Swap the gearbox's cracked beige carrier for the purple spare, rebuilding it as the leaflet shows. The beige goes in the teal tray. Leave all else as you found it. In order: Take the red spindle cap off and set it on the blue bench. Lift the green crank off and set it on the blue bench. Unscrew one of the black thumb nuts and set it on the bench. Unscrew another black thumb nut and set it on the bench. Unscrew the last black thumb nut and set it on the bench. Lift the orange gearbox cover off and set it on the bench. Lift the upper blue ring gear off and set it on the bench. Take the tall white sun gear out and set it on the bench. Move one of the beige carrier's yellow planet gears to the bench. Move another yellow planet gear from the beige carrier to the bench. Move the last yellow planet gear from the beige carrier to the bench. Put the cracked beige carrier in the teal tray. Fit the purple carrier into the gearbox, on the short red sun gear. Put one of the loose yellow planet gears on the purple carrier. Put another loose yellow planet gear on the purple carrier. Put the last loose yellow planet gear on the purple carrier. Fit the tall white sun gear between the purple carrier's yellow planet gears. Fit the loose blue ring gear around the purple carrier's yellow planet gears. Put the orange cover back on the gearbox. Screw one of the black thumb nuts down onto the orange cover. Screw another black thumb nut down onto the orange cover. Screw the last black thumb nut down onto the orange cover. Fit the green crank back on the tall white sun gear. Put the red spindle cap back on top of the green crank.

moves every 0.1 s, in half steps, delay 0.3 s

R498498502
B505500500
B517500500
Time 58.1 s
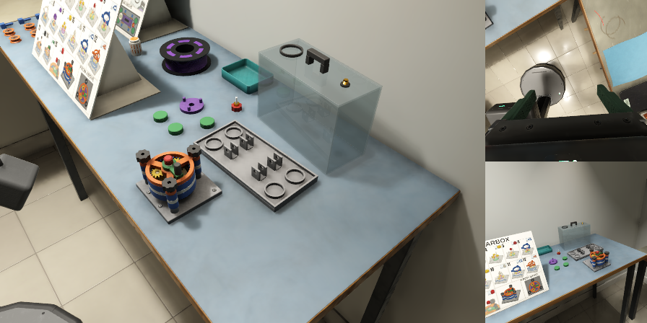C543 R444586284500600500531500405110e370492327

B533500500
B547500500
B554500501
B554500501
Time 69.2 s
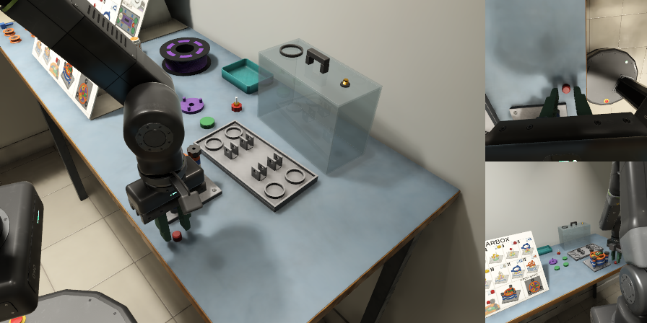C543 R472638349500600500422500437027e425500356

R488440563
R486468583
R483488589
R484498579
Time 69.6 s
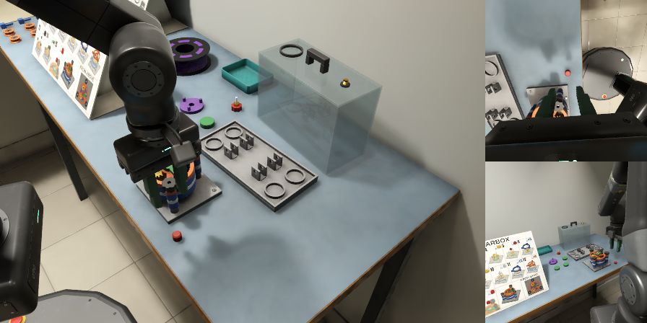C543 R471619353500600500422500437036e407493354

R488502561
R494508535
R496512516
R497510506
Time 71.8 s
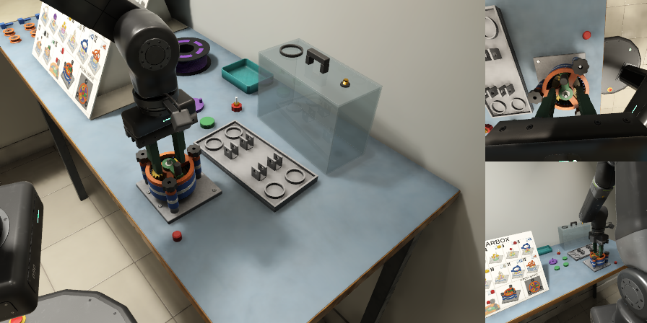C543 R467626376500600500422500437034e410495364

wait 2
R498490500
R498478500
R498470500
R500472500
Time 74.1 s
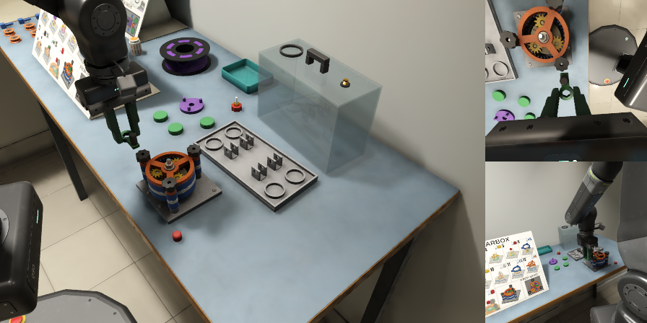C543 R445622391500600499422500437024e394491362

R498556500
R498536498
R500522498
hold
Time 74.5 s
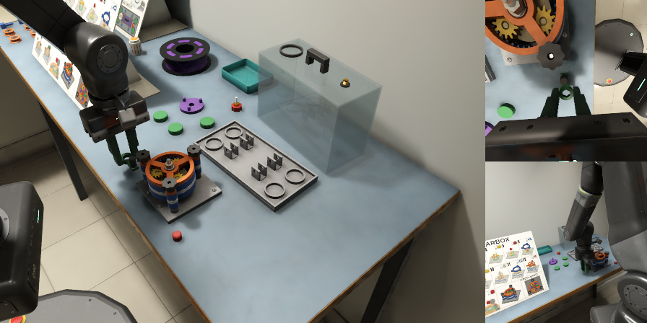C543 R442639393500600500422500437024e404496376

R500502498
hold
hold
R498500500500500500511
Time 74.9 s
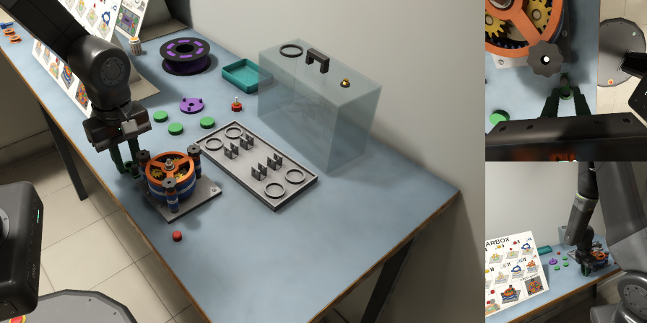C543 R442643393500600500422500437024e409499380

hold
hold
hold
hold
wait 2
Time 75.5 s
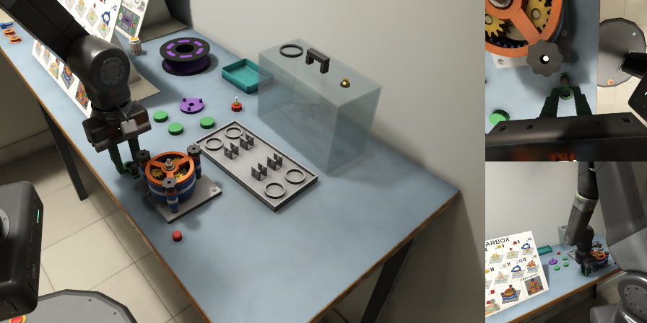C543 R442643393500600500422500437035e409499381

hold
R500488498
R500474498
R500462498
R500454500500506500500
R500448500500526500500
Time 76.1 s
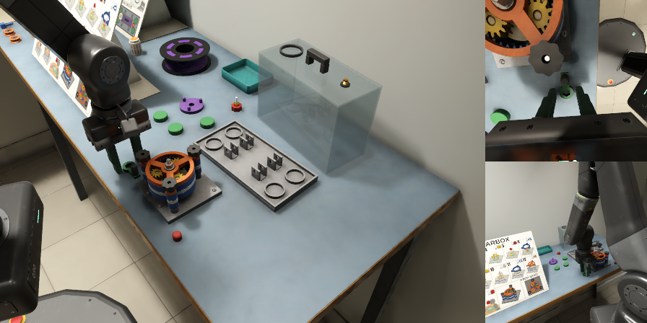C543 R442642393500600500422500437035e408498380

R500444496500550500500
R509438489500576500500
R521434480500596500500
R532446466500604500500
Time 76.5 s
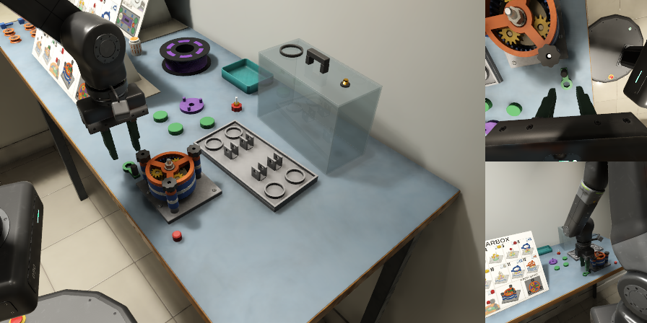C543 R442631393500600500415500448035e401494372

R544464457500600500500
R544484457500582500500
R539496463498560500500
R523508477498538500500
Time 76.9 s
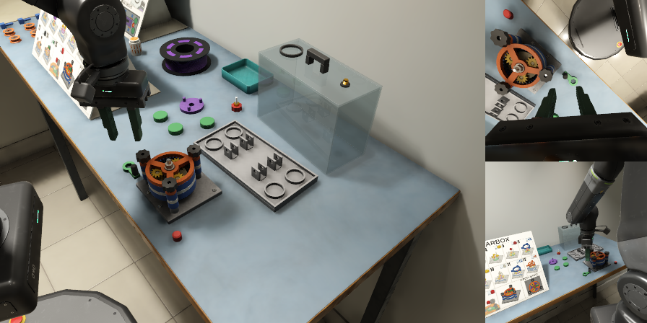C543 R447619387500600500401500515035e393491361

R511512489500522498500
R502510496500510498500
hold
hold
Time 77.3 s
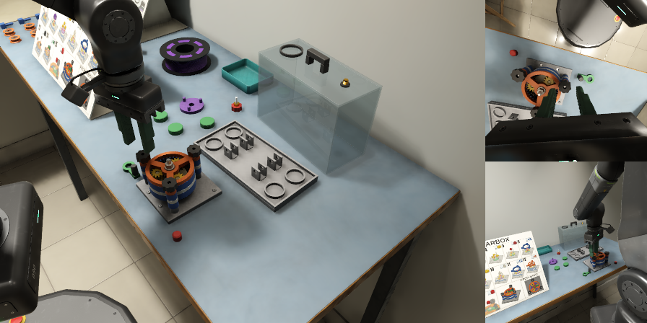C543 R454619381500600500415500553035e396491360

hold
R500512500
R500524500
R500528500
R498524498
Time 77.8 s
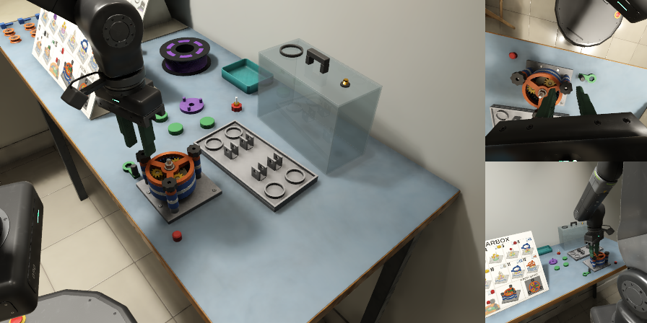C543 R454620381500600500417500555035e397491360

R498514498
hold
R498500500
R498500500500500500464
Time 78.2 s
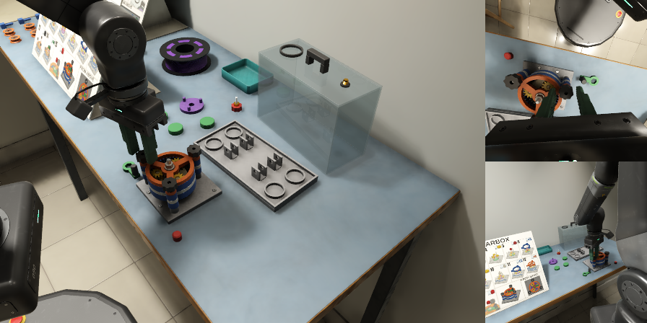C543 R454625381500600500417500555035e402493363

hold
hold
hold
hold
hold
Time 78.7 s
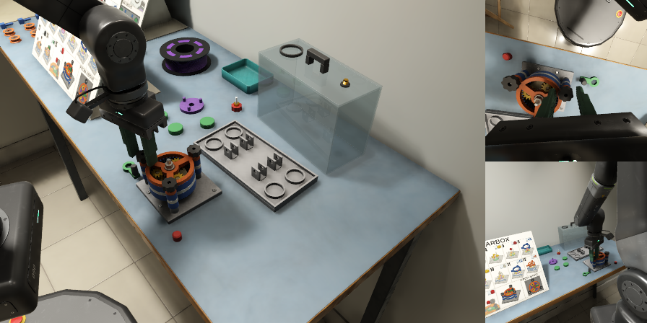C543 R454626381500600500417500555035e402493364

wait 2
R500498500500470500500
R500498500500438500500
R500498500500410500500
R500498500500390500500
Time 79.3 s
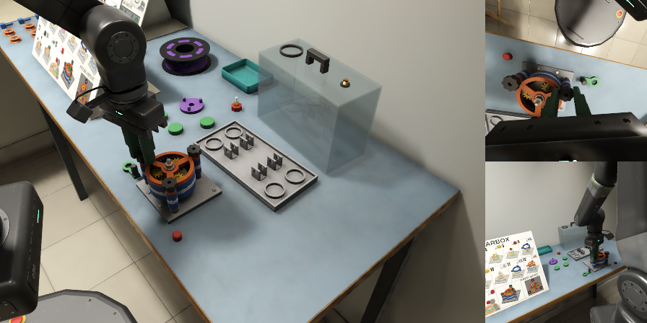C543 R454626381500600500415500553024e402493364

R498498500500382500500
R498498500500380500500
R498498500500380500500
R498498500500380500500
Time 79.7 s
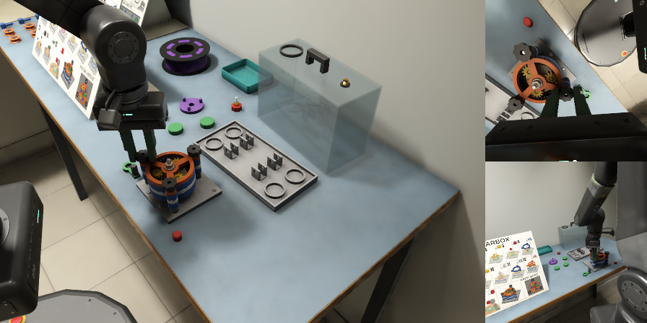C543 R455626381500600500401500486024e402493364

R498498500500380500500
R498498500500382500500
R498498500500382500500
R498498500498380500500
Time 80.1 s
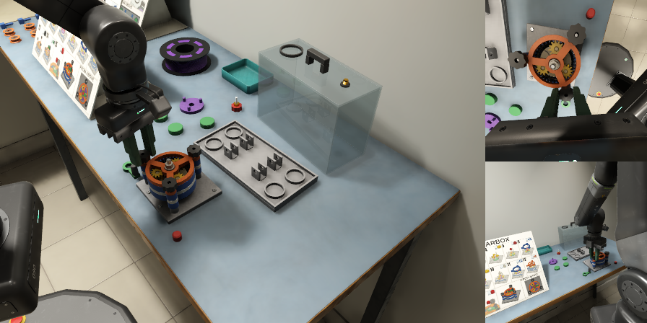C543 R455626381500600500449501414024e402493364

R498498500498380500500
R498498500498380500500
R498498498498380500500
R498498498500380500500
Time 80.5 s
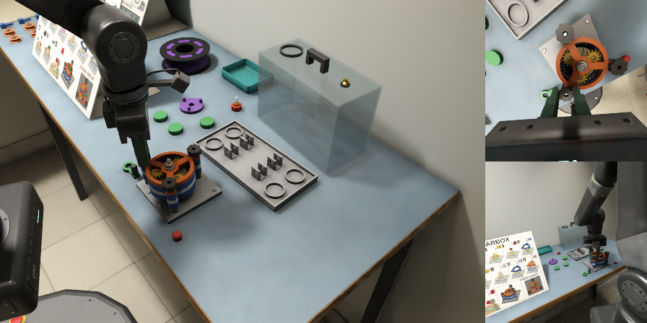C543 R455626381500600500534500406024e402493364

R498498498500380500500
R498498498500380498500
R498498498500380498500
R498498498500380498500
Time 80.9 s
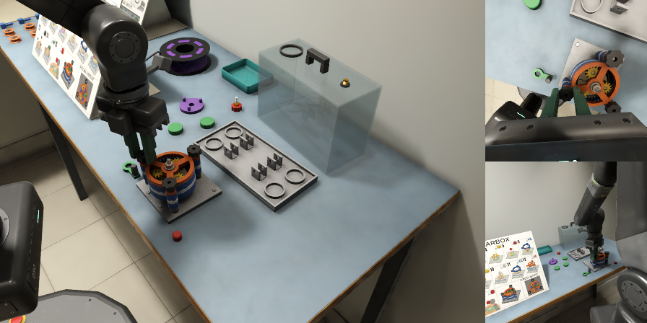C543 R455626381499600500594501466024e402493364

R498498498500380498500
R498498498500380498500
R500498498500380500500
R500498498502386500500
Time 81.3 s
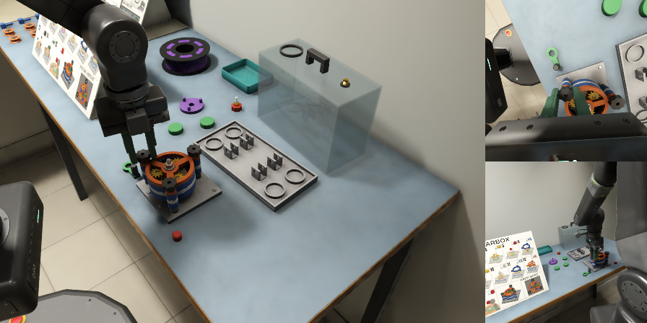C543 R454626381499600500585501552024e402493364

R500498500502406500500
R500498500502430500510
R500498500502462500507
hold
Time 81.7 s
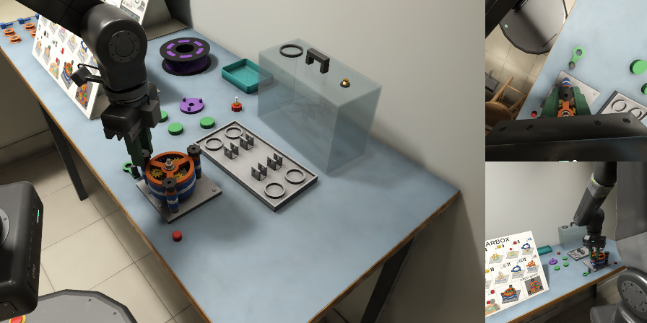C543 R454626381500600499518501598024e402493364

hold
R498500498500506500500
R498500498500528500500
R498500500500556500500
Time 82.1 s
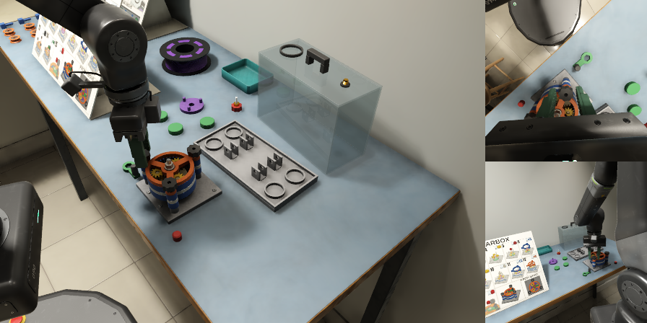C543 R455626381500600500494500600034e402493364

R500500500500586500500
R500500500500606500500
R500498500500614500500
R498498500500614500500
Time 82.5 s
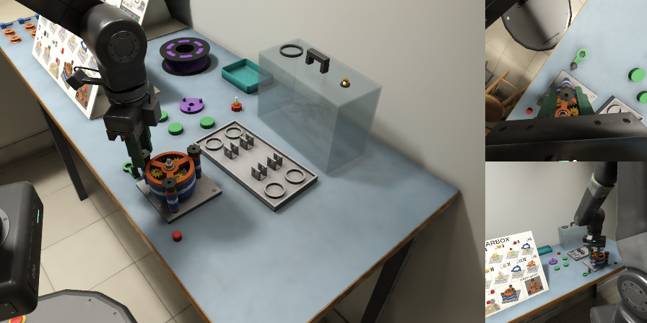C543 R454626381500600500523500597031e402493364

R498500498500614500500
R498500498500616500500
R500500500500616500500
R500500500500614500500
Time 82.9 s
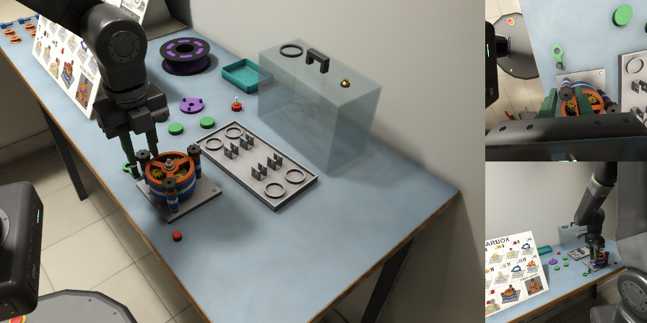C543 R454626381500600500587500549031e402493364

R500500500500614500500
R498498500500616500500
R498498500500616500500
R498500498500616500500
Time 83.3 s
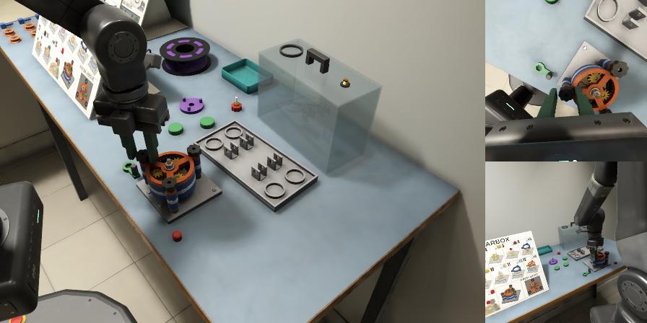C543 R455626381500600500594500466031e402493364

R500500498500614500500
R500500500500614500500
R500498500500616500500
R498498500500616500500
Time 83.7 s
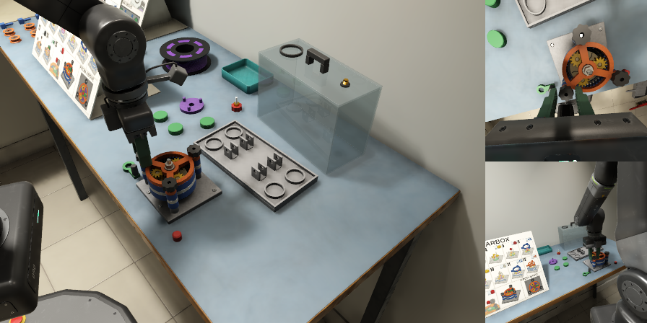C543 R454626381500600500536500407031e402493364

R498500500502616500500
R500500500502614500500
R500500498500614500500
R500500498500616500500
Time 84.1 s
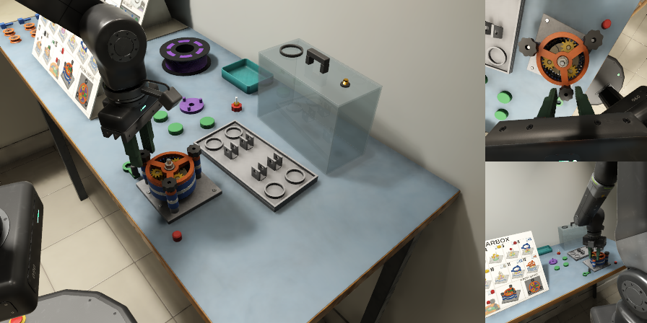C543 R454626381500600500453500412031e402493364

R498500500500616500500
R498498500500612500500
R498498500500592500500
R500500500500566500468
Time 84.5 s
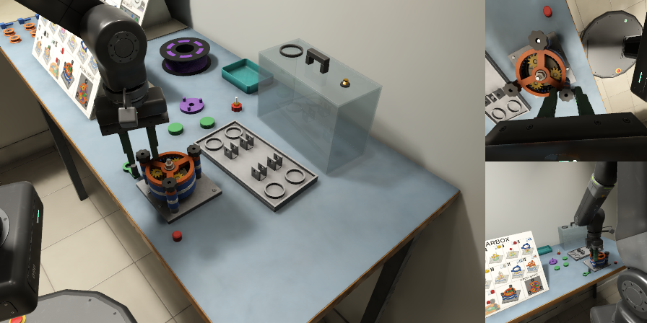C543 R455626381500600500403500477031e402493364

R500500500500536500500
hold
hold
hold
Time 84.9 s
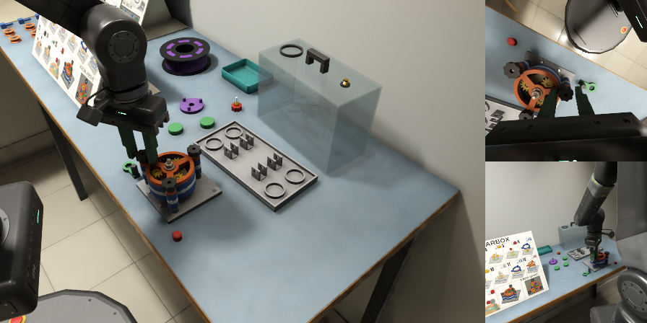C543 R454626381500600500407500536031e402493364

hold
R498498498500470500500
R498498498500440500500
R498498498500414500500
R498498498500396500500
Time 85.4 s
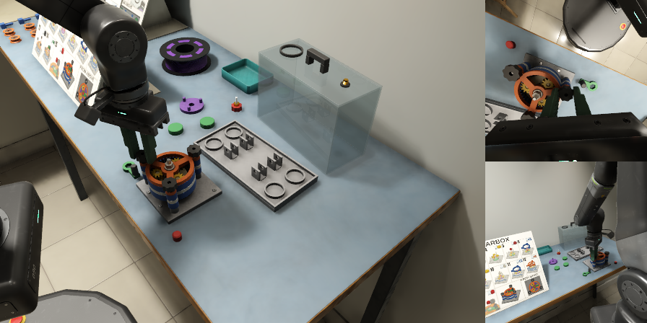C543 R455626381500600500407500536025e402493364

R498498498500386500500
R498498500500384500500
R498498500500384500500
R498498500500384500500
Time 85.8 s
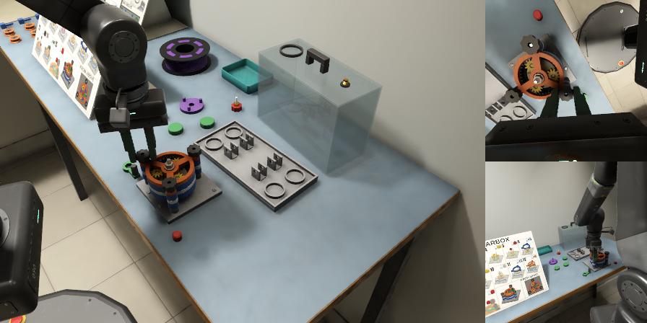C543 R454626381500600500405500470025e402493364

R500498498500384500500
R500498498500386500500
R500498500500386500500
R500498500500384500500
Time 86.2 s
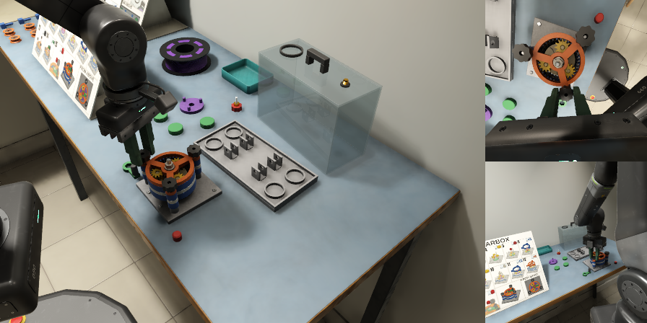C543 R454626381500600500461500408025e402493364

R500498500500384500500
R500498500500384500500
R500498500500384500500
R498498500500386500500
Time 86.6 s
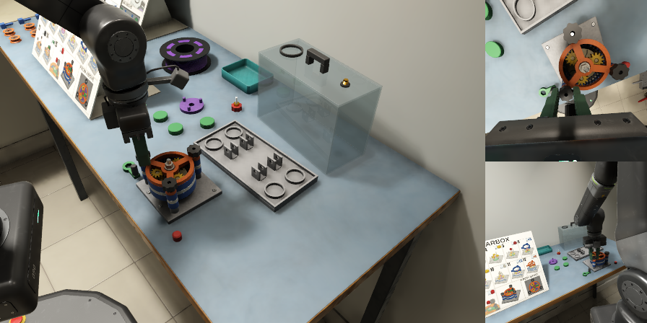C543 R454626381500600500543500410025e402493364

R498498500500386500500
R498498500500384500500
R498498500500384500500
R498498500500384500500
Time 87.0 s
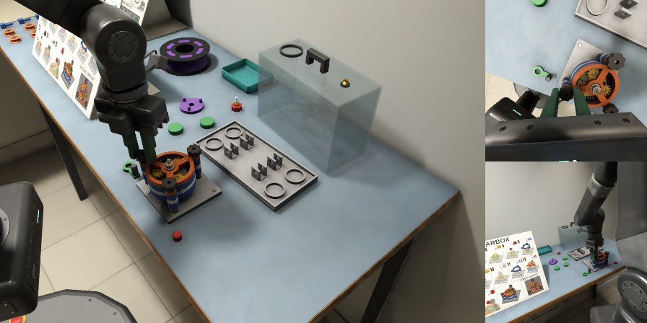C543 R454626381500600500596500473025e402493364

R498498500500384500500
R498498500500386500500
R498498500500386500500
R498498500500388500500
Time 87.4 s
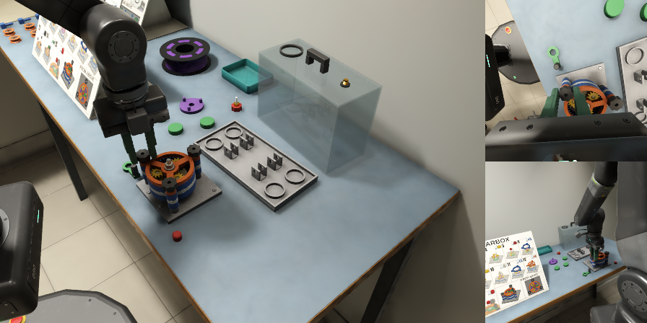C543 R455626381500600500583500555025e402493364

R498498500500408500500
R498498500500434500510
R498498500500464500507
hold
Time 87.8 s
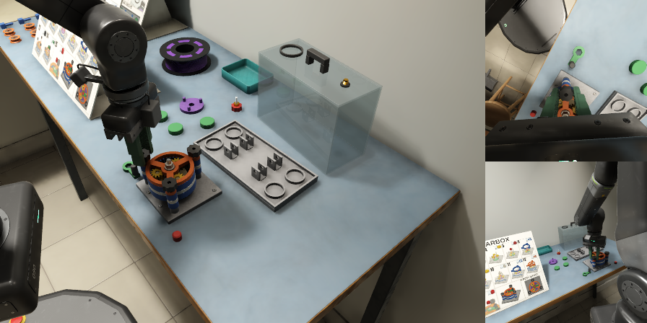C543 R455626381500600500517500599025e402493364

R498498500500498500500
hold
hold
hold
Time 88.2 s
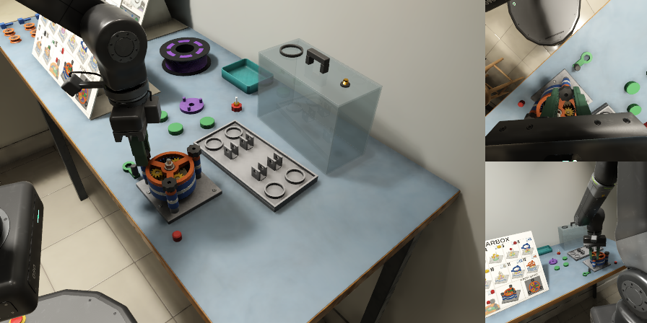C543 R455626381500600500494500600025e402493364

hold
hold
hold
R500500498500504500500
R500500498500528500500
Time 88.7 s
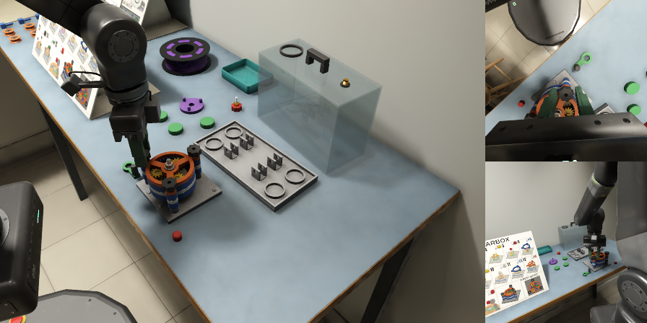C543 R454625381500600500494500600032e402493364

R500500500500558500500
R498500500500586500500
R498500500500604500500
R498498500500614500500
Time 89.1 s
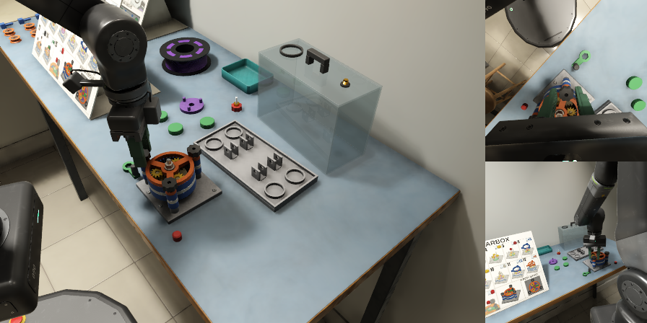C543 R455626381500600500508500600032e402493364

R500498500500616500500
R500500498500616500500
R500500498500614500500
R498500500500614500500
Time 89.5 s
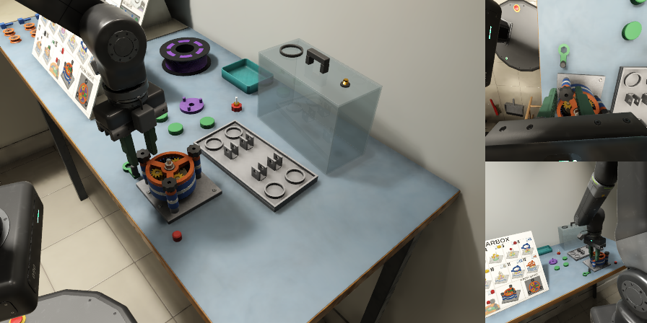C543 R454625381500600500575500566032e402493363

R498498500500616500500
R498498500500616500500
R500500500500614500500
R500500500500614500500
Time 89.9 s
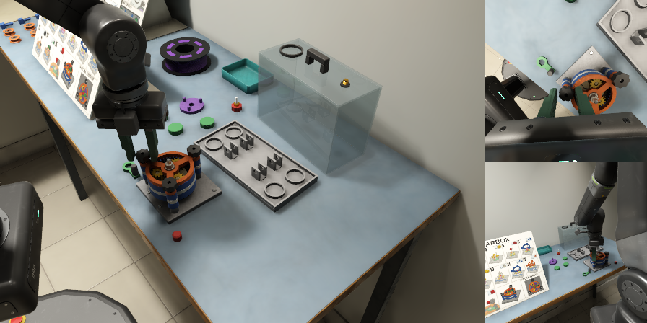C543 R454626381500600500599500487032e402493363

R500500500500616500500
R498498498500616500500
R498500498500616500500
R500500500502616500500
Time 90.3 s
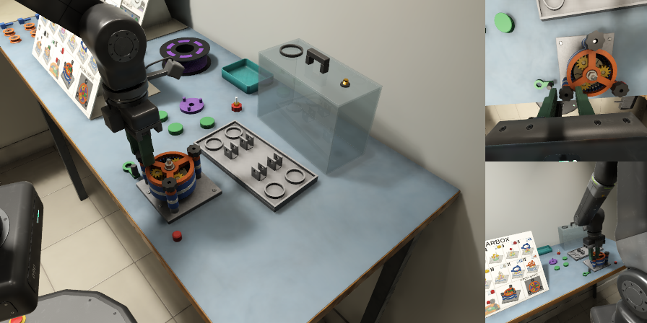C543 R454626381500600500555500417032e402493364

R500500500502614500500
R500498500500614500500
R498498498500616500500
R498500500500616500500
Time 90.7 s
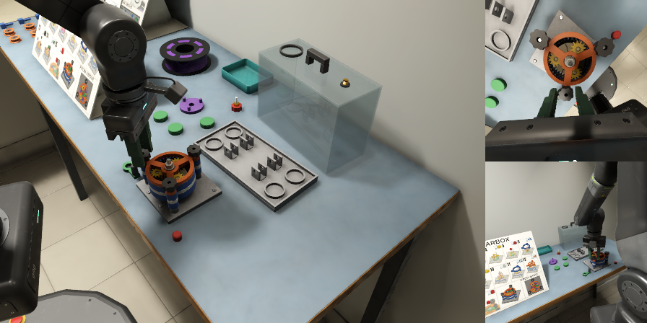C543 R455626381500600500473500404032e402493364

R498500500500616500500
R500500500500614500500
R500498498500610500500
R500500498500592500500
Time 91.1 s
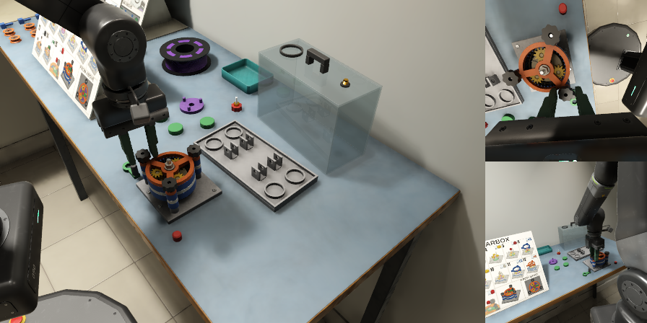C543 R454626381500600500410500457032e402493363

R500500500500566500468
R498500500500536500500
hold
hold
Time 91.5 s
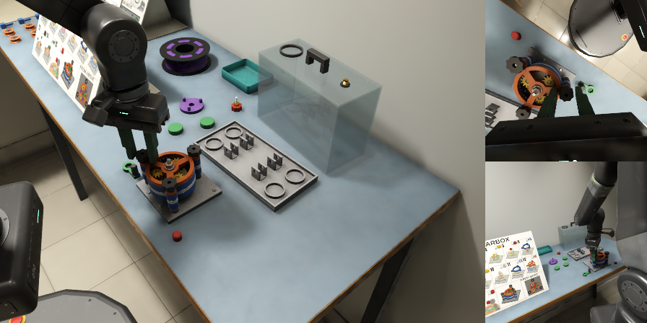C543 R455626381500600500404500529032e402493364

hold
hold
R498498500500472498500
R498498500500440498500
R498498500500412500500
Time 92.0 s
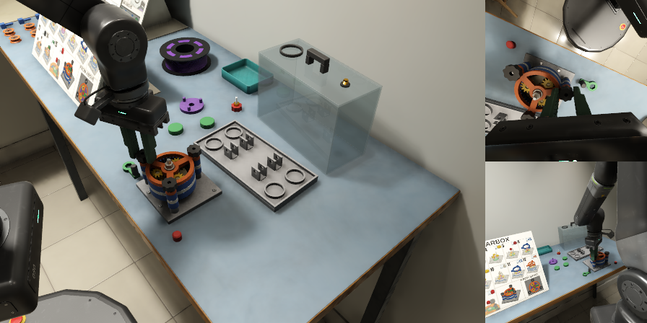C543 R455626381500600500408500538025e402493364

R498498500500394500500
R498498500500386500500
R498498500500386500500
R498498500500384500500
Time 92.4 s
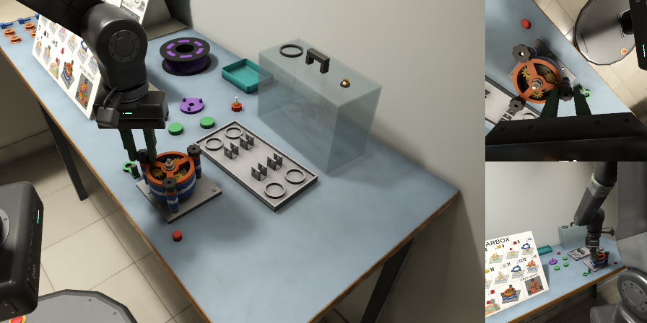C543 R455626381500600500400500490025e402493364

R498498500502384500500
R498498500502384500500
R498498500500386500500
R498498500500386500500
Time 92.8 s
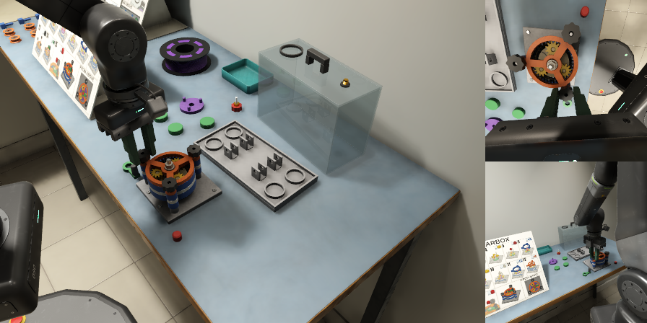C543 R454626381500600500442500419025e402493364

R498498500500384500500
R498498500500384500500
R498498500500386500500
R498498500500386500500
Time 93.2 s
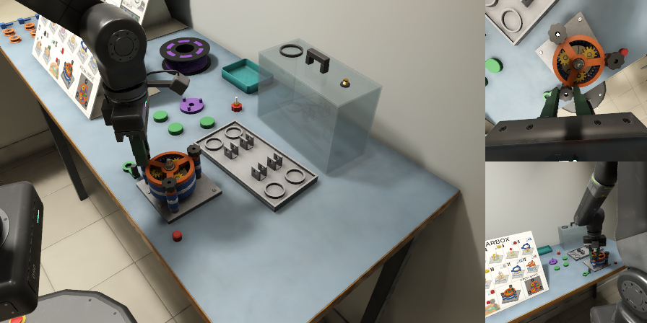C543 R454626381500600500523500403025e402493364

R498498500500384500500
R498498500500384500500
R498498500500384500500
R498498500500384500500
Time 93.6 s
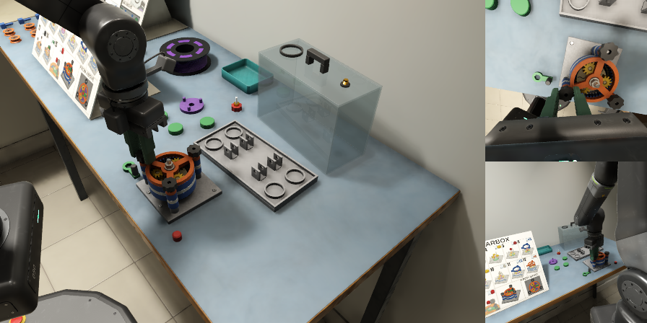C543 R455625381500600500588500453025e402493363

R498498500500386500500
R498498500500386500500
R498498500500384500500
R498498500500384500500
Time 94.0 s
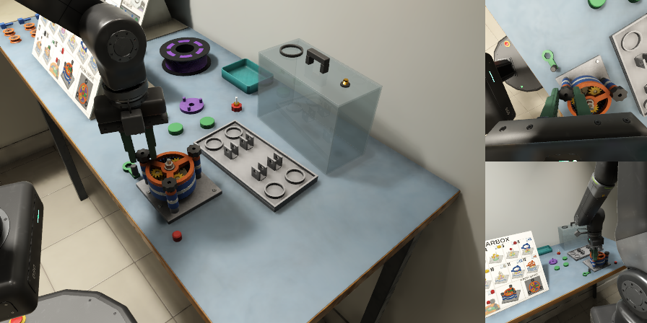C543 R455625381500600500593500536025e402493363

R498498500500390500500
R498498500500408500500
R498498500500434500510
R498498500500464500507
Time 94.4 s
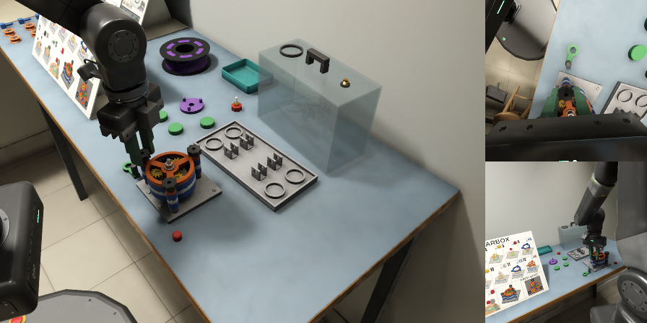C543 R455625381500600500534500594025e402493363

hold
hold
R500500500500506500500
R500500498500528500500
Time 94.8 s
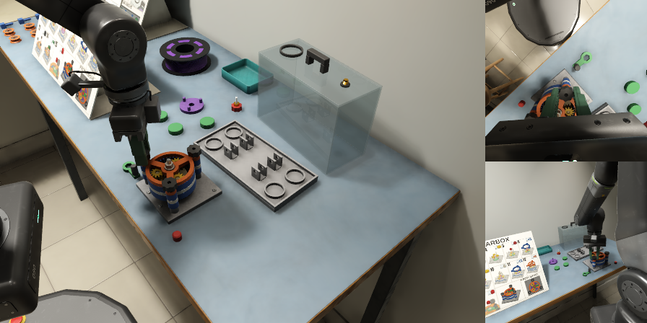C543 R455625381500600500494500600029e402493363

R500500498500556500500
R498498500500586500500
R498500500500606500500
R498500500500614500500
